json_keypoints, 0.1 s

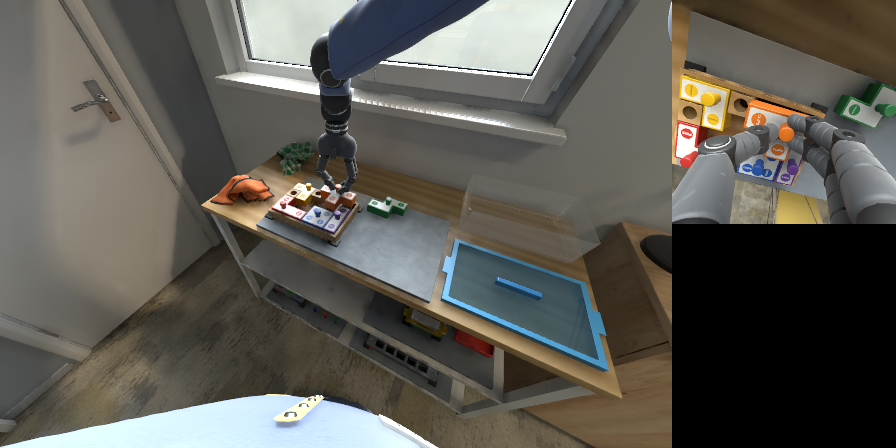R 718 163 110, 0 -1 -100, 1 -100 1, 8, tips 0 -17 176, 15 13 177, -15 14 178. Camera 135 19 544, 68 17 -71, 25 -97 0
{"arm": {"points": [717.7, 165.0, 230.4, 718.0, 177.2, 110.2, 718.2, 149.2, 110.7], "thumb": [0.0, -16.6, 176.1], "index": [15.2, 13.2, 177.3], "middle": [-15.2, 14.5, 177.9]}}

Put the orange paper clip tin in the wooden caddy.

{"arm": {"points": [718.9, 165.1, 228.9, 718.7, 173.3, 108.8, 718.7, 153.3, 109.0], "thumb": [0.0, -6.8, 172.1], "index": [15.2, 5.7, 174.3], "middle": [-15.2, 5.1, 174.1]}}
